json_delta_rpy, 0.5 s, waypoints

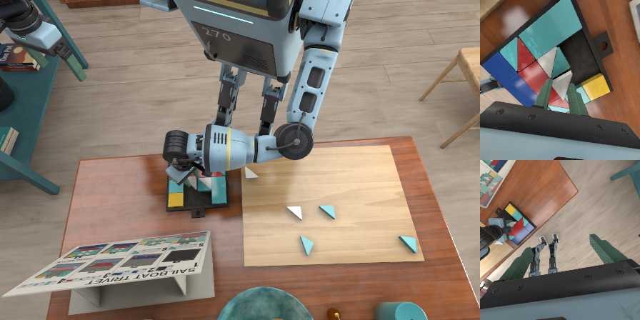R 461 -293 408, 0 0 -100, 0 -100 0, 110. L 482 11 51, 0 2 -100, 95 -30 0, 30. Camera 748 328 918, -40 -20 -89, -41 91 -2

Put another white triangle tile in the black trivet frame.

{"right": {"position": {"x": 0.1, "y": 0.0, "z": -0.1}}, "left": {"position": {"x": 0.1, "y": -0.6, "z": -6.0}, "rotation": {"roll": -0.4, "pitch": -0.2, "yaw": 0.9}, "grip": 0.23}}
